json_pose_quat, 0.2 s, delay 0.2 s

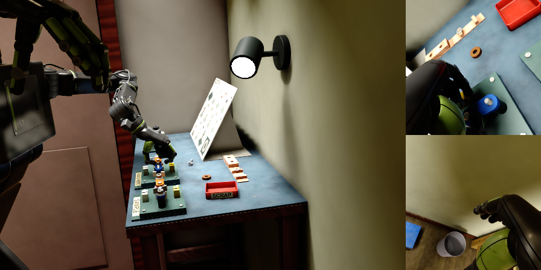R 441 -488 416, -1 0 -100, 100 0 -1, 96, tips 15 -12 123, 21 106 124, 4 106 125, -13 107 122, -28 104 102. L 414 180 58, 0 0 -100, -98 -19 0, 14, tips 17 -26 106, 17 -67 108, 6 -43 74, -10 -41 65, -21 -40 59. Base. Camera 663 -946 459, -8 96 -26, 99 7 -8
{"right": {"position": [0.441, -0.488, 0.416], "rotation": [0.004, -0.707, -0.707, 0.004], "gripper": 0.096, "thumb": [0.015, -0.012, 0.123], "index": [0.021, 0.106, 0.124], "middle": [0.004, 0.106, 0.125], "ring": [-0.013, 0.107, 0.122], "little": [-0.028, 0.104, 0.102]}, "left": {"position": [0.414, 0.180, 0.058], "rotation": [0.002, 0.772, -0.636, 0.002], "gripper": 0.014, "thumb": [0.017, -0.026, 0.106], "index": [0.017, -0.067, 0.108], "middle": [0.006, -0.043, 0.074], "ring": [-0.010, -0.041, 0.065], "little": [-0.021, -0.040, 0.059]}, "base": [0.000, 0.000, 0.000]}

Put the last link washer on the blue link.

{"right": {"position": [0.441, -0.488, 0.417]}, "left": {"position": [0.485, 0.193, 0.065], "rotation": [0.002, 0.677, -0.736, -0.001], "gripper": 0.012, "thumb": [0.017, -0.028, 0.106], "index": [0.017, -0.065, 0.107], "middle": [0.006, -0.044, 0.074], "ring": [-0.010, -0.040, 0.065], "little": [-0.021, -0.039, 0.059]}}
